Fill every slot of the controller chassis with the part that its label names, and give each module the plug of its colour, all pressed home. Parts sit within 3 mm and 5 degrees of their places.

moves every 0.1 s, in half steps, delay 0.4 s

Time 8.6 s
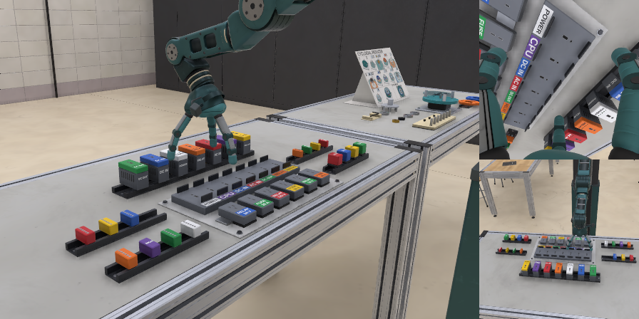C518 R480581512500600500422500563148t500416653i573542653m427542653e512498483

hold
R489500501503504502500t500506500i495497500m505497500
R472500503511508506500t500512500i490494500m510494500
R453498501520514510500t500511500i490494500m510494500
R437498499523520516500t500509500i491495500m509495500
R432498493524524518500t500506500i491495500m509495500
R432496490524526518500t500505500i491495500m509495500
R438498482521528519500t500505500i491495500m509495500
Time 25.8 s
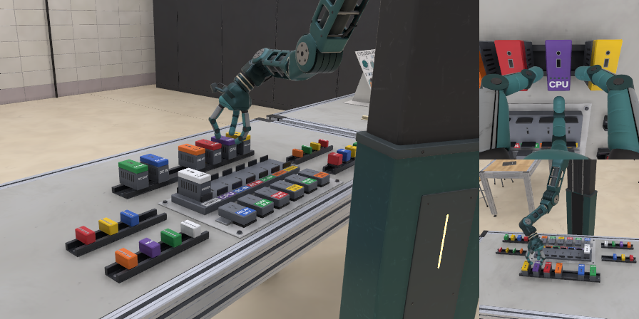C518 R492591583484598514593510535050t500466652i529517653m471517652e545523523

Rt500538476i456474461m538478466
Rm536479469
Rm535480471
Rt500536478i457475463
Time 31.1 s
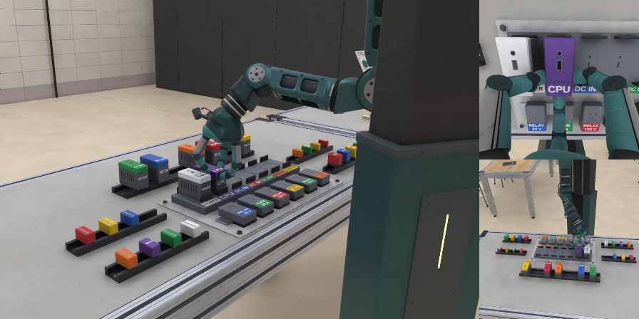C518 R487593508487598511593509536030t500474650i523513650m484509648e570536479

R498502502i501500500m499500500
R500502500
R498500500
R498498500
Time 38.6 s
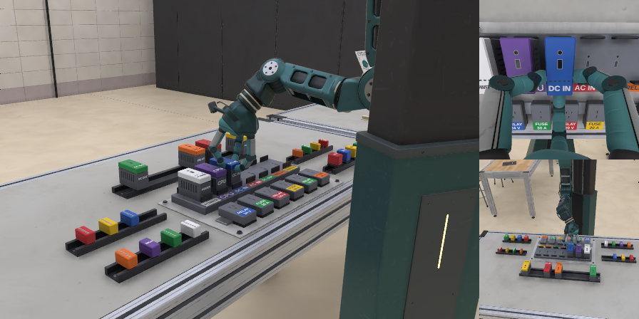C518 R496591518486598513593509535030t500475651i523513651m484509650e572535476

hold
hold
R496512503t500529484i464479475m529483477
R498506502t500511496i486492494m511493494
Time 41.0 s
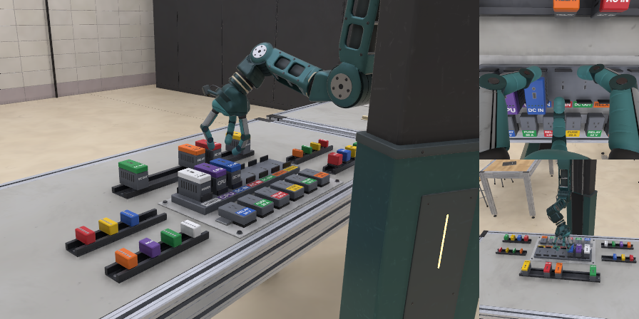C518 R490584540486598512593509535055t500464652i532518652m470517652e558535489

R480516566
R489518543t500497501
R496512520
hold
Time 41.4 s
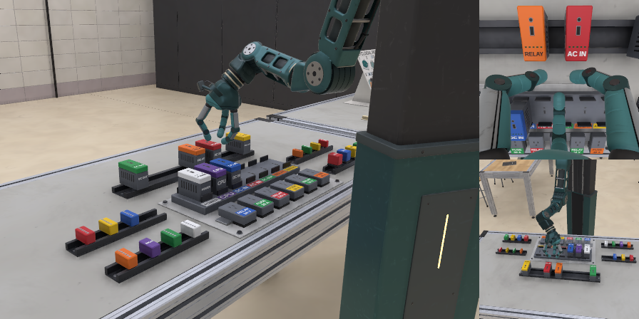C518 R483585563485598512593510535040t500470651i524514651m477514651e545529510

R500500498502500500500
R500500498
R500504498
R502516498
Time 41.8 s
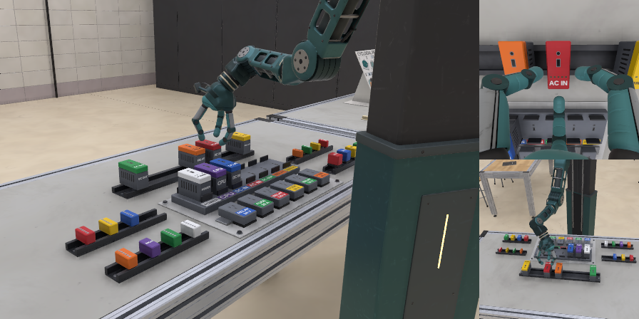C518 R481588571484598512593510535051t500466653i530517652m471517652e543526515

R502526496502500500500t500503500i498499500m502499500
R502530496t500509500i493496500m507496500
R500526496t500512500i490494500m510494500
R500516498t500506498i493496498m506496498
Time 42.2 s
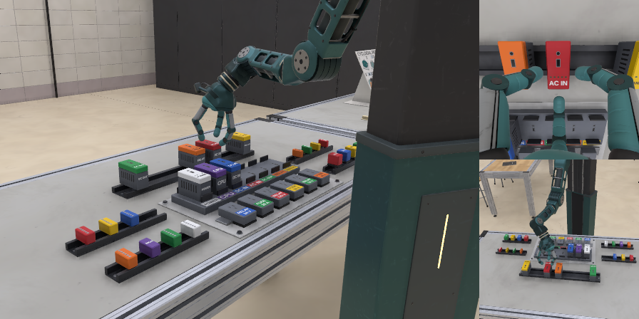C518 R481588571484598513593510535052t500466653i530517652m471517652e543526514

R500508500t500516492i478488488m520489489
Rt500530482i462478472m533481474
Rt500537476i456475462m537478467
Ri457475463m535480470
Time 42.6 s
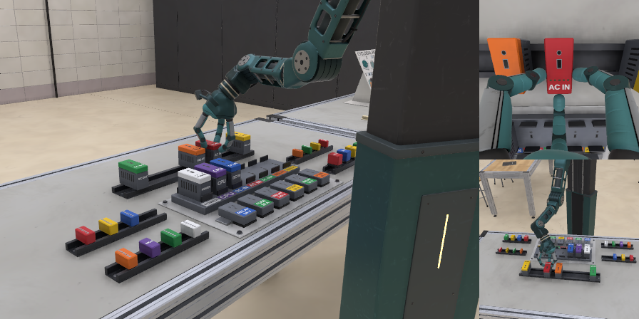C518 R482593570484598514593510535039t500472653i525515653m476514652e543527514

hold
hold
R500480500
R502456496
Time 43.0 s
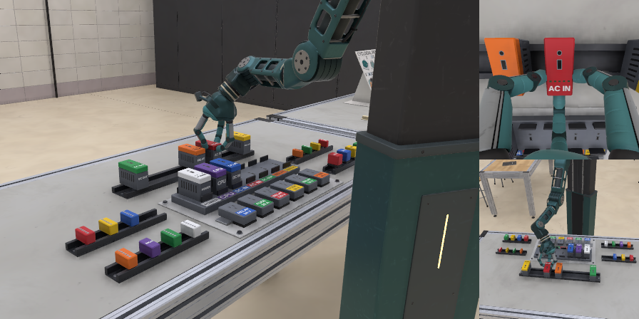C518 R482594570484598514593510535031t500475651i523513651m484509648e543527514

R508430483
R521422462
R536432436
R546452417
R551474407
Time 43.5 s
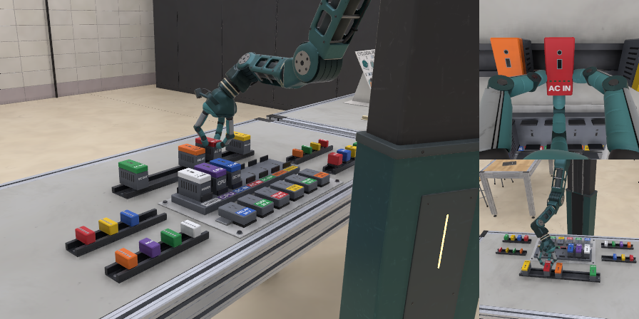C518 R482590570484598514593510535031t500475651i523513651m484509648e544527513

R552490403
R554504404500500502500
R554516406i457474463m534481472
R546530415
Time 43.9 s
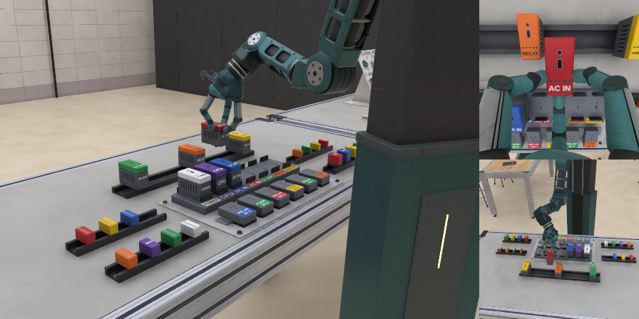C518 R490576556484598515593510535031t500475651i523513651m484509648e553534498

R539544430i457474463
R523550458i457474463
R510546481i457474463
R500528496i457474463m534481472
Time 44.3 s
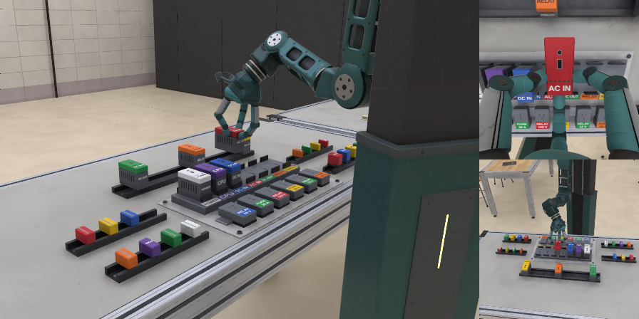C518 R499577538483597515593511535031t500475651i523513651m484509648e563536483

R500510500i458473463m534481472
Ri458473463
Ri458473463
Ri458473463
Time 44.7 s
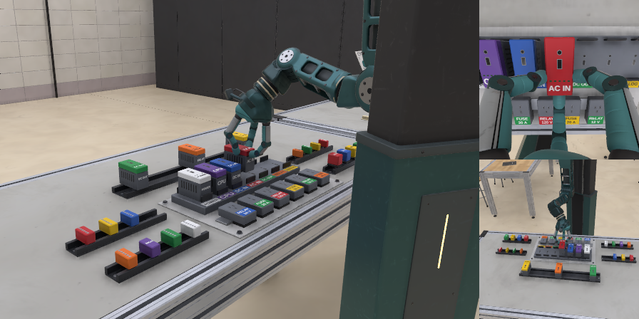C518 R505586528483597515593511535031t500475651i523513651m484509648e571535474

Ri458473463
R500506500i458473463
R500518500498500496500i458473463
R498524500i458473463m534481473
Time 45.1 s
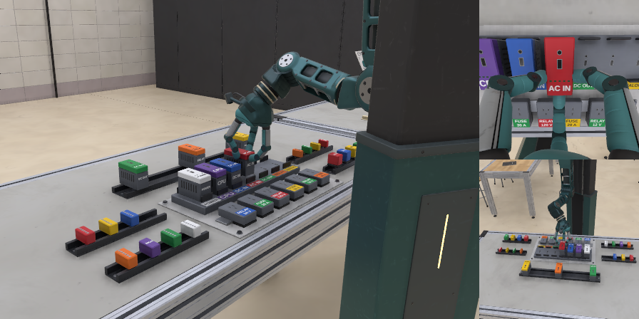C518 R505587528483598514593511535031t500475651i523513651m484509648e571535473

R498520500498500496500i458473463m534481473
R500512500498500498500i458473463m534481473
R500510500i458473463m533481473
Ri458473463
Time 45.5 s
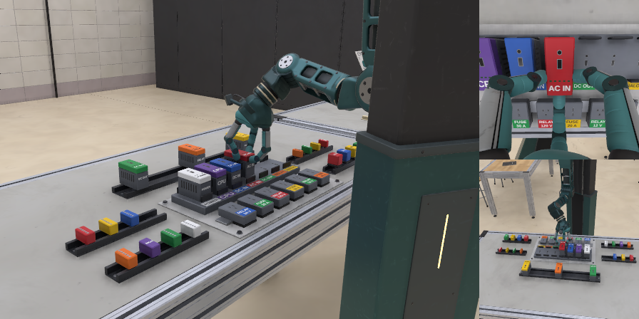C518 R505589528484598514593510535030t500475651i523513651m484509648e570535474

Ri458473462
Ri458472462m533482473
R500512502496500498500i458472462m533482473
R498520504495500495500i458472463
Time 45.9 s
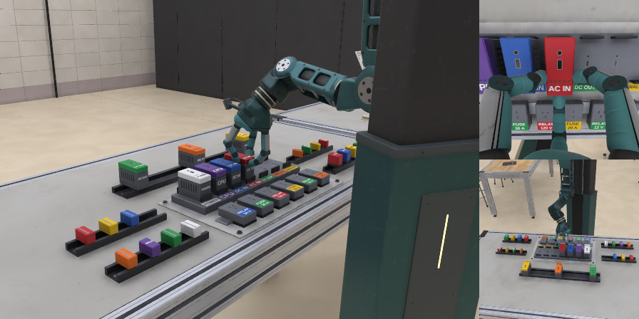C518 R505591528485598514593509535030t500475651i523513651m484509648e570535475

R498524504495500493500t501535478i458472463m533482474
R498530504i457475465m535480470
R498526504
hold
